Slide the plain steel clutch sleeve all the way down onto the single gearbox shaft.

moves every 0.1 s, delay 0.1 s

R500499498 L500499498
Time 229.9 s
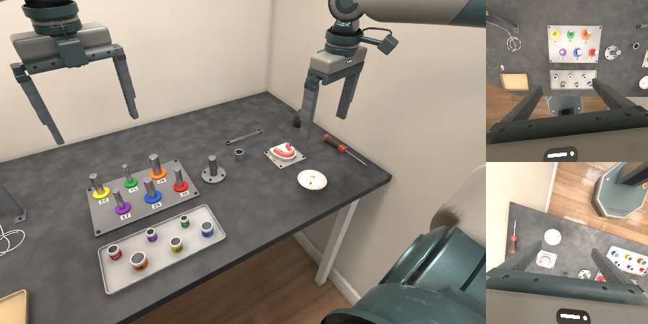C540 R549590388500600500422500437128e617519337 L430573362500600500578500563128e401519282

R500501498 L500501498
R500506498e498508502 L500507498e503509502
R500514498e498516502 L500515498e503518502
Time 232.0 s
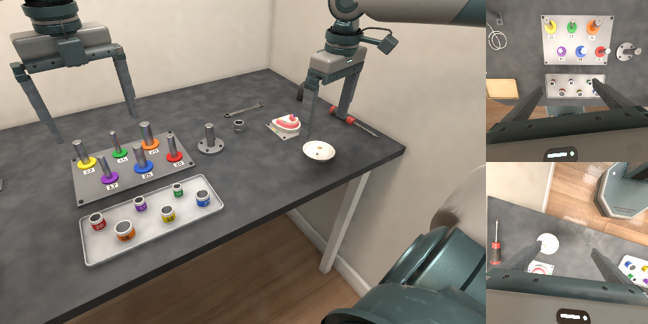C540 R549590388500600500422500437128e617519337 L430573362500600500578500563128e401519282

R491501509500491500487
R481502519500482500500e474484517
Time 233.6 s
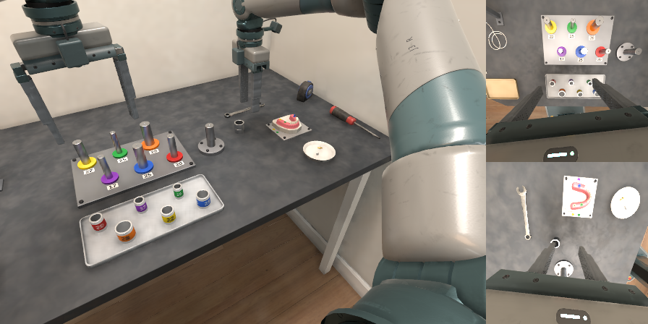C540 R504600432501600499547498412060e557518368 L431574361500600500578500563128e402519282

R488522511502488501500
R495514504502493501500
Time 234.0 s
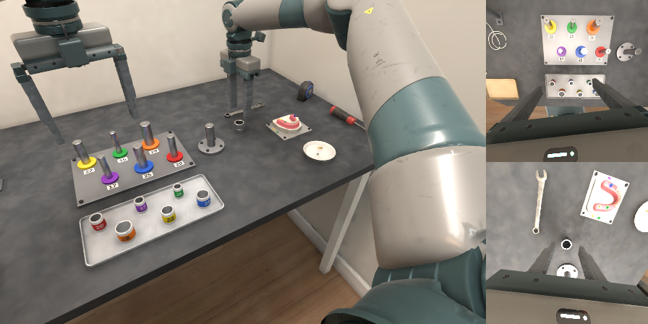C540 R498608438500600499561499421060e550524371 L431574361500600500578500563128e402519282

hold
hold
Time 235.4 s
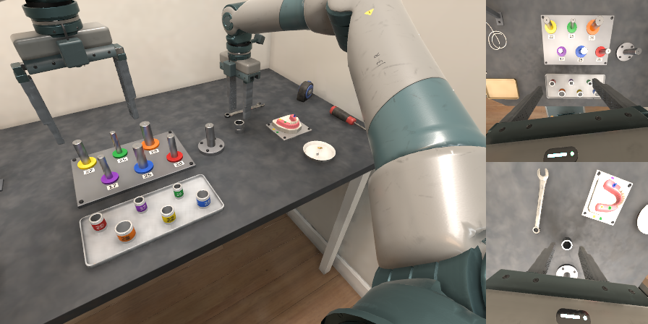C540 R498609438500600500562500422060e550525371 L431574361500600500578500563128e402519282

R499529497
R499526498
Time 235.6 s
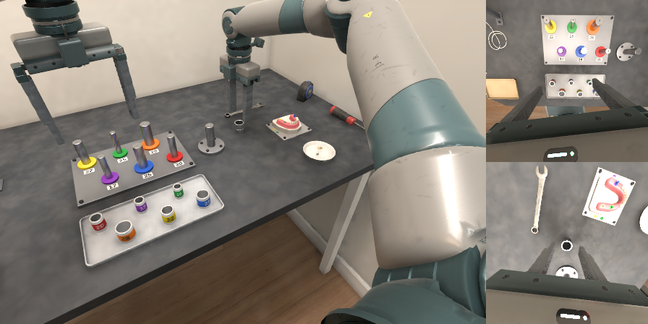C540 R498613437500600500562500422060e550526372 L431573361500600500578500563128e402519282

R500520498e492509503
R500511498
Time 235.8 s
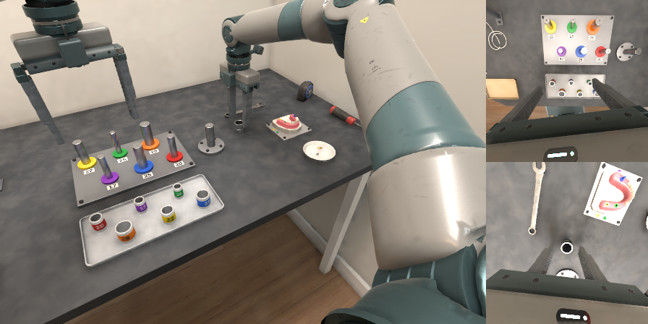C540 R498618437500600500562500422060e550528372 L431574361500600500578500563128e402519282

R500504498
hold
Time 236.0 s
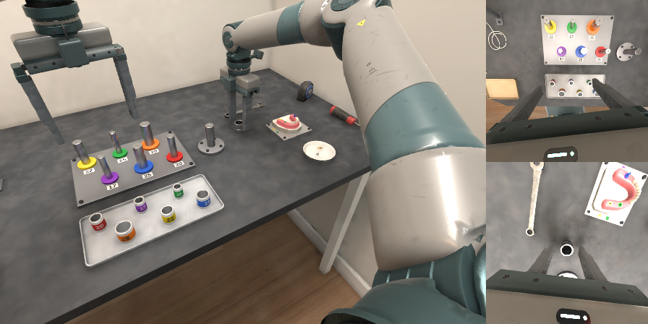C540 R498620437500600500562500422060e549529372 L431574361500600500578500563128e402519282

hold
hold
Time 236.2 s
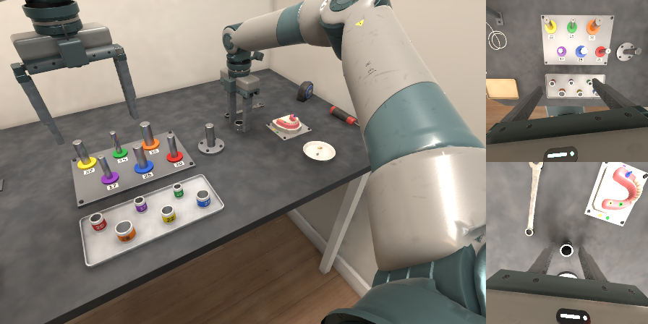C540 R498621437500600500562500422060e549529372 L431574361500600500578500563128e402519282

R500499498500500500460
hold
R500498498
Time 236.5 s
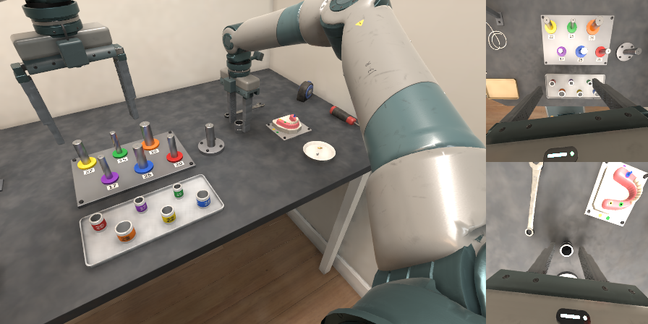C540 R498621437500600500562500422051e549529372 L431574361500600500578500563128e402519282

hold
hold
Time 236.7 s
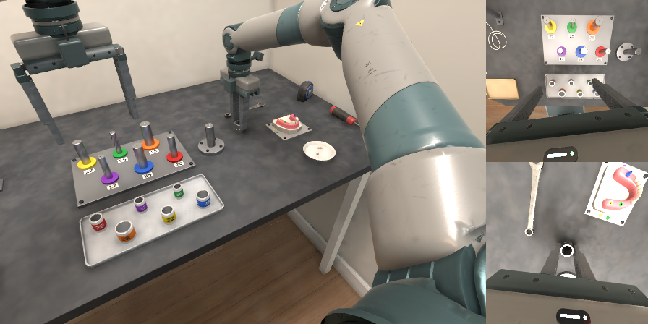C540 R498621437500600500562500422031e549529372 L431574361500600500578500563128e402519282

hold
R498492497
R497484496
R494468493
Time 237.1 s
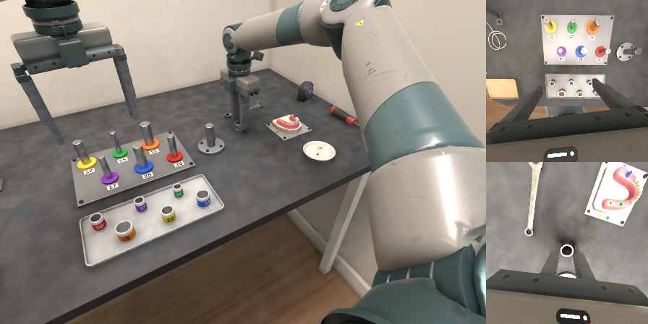C540 R498621437500600500562500422031e549529372 L431574361500600500578500563128e402519282

R491454489
R487443484
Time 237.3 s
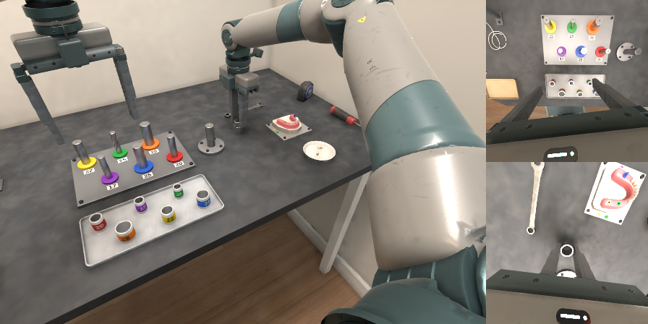C540 R497617436500600500562500422031e549527372 L431574361500600500578500563128e402519282

R482439478
R473448469
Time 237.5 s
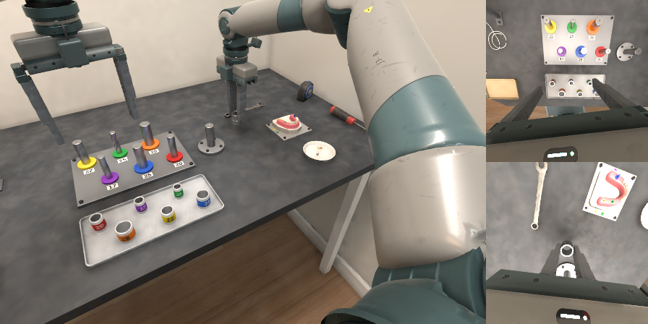C540 R495609435500600500562500422031e550522370 L431574361500600500578500563128e402519282

R465461460
R462477457
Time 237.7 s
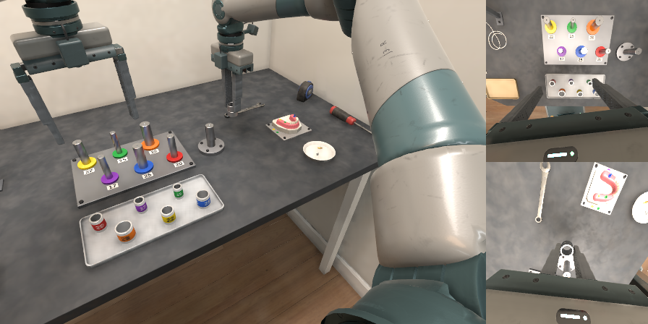C540 R492600431500600500562501422031e549517368 L431574361500600500578500563128e402519282

R464489459
R472497467
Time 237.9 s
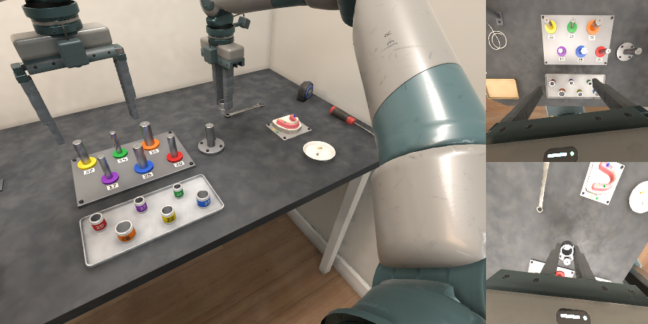C540 R485595424500600500562500422031e548513367 L431574361500600500578500563128e402519282

R480502476
R487506484
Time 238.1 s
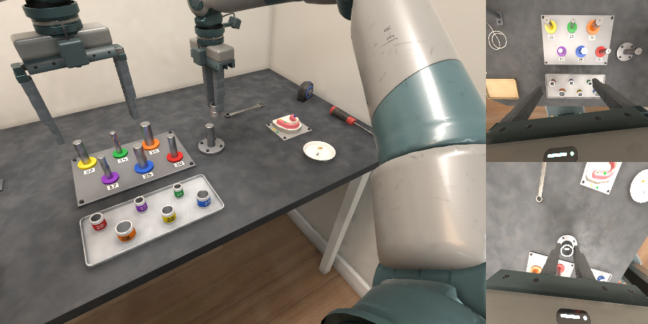C540 R480595419500600500562500422031e546511366 L431574361500600500578500563128e402519282

R491509489e491502501
R495509493e492503501
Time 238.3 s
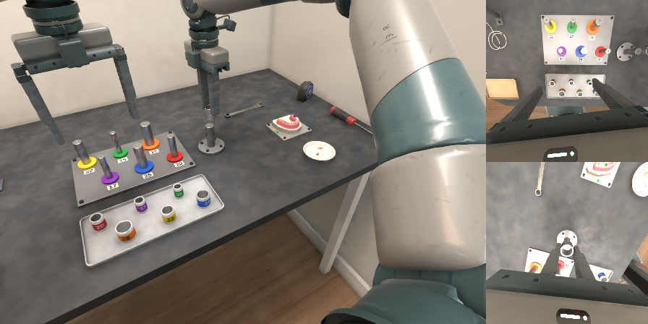C540 R478596416500600500562500422031e545510366 L431574361500600500578500563128e402519282

R497507496
R499504497
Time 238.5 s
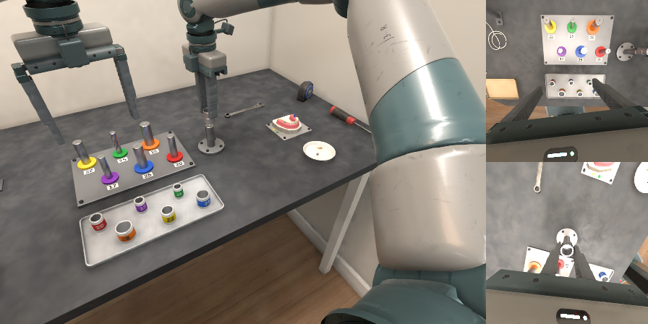C540 R477597415500600500562500422031e544510366 L431574361500600500578500563128e402519282

R500502498
hold
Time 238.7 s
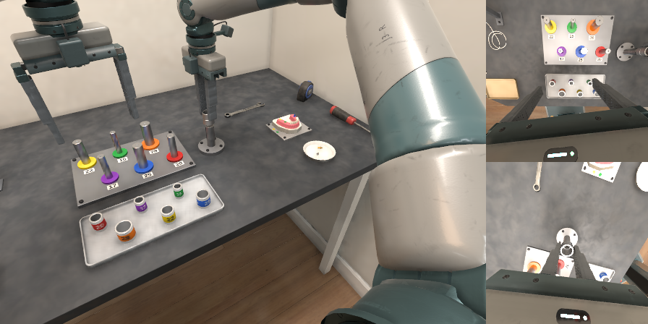C540 R476598415500600500562500422031e544510366 L431573361500600500578500563128e402519282

hold
hold
